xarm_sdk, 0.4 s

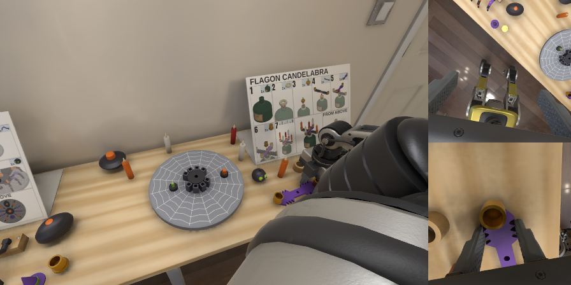R 133 -553 793, 0 0 -100, -90 44 0, 41. L 399 64 1299, 0 0 -100, 0 -100 0, 110. Base. Head -48 41. Camera 96 -63 1318, 50 -56 -66, -74 -67 0
right.set_servo_cartesian([132.8, -552.6, 793.2, 179.8, 0.2, -116.0])
right.set_gripper_position(319)
left.set_servo_cartesian([399.4, 63.8, 1298.6, 180.0, -0.1, 0.1])
left.set_gripper_position(850)
base.move(0.0, 0.0, 0.0)
head.move(-48.0, 41.2)

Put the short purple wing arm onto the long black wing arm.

right.set_servo_cartesian([133.5, -552.0, 796.2, 179.8, 0.2, -116.0])
right.set_gripper_position(257)
left.set_servo_cartesian([399.3, 63.8, 1298.6, 180.0, -0.1, 0.1])
base.move(-0.2, 0.0, 0.0)
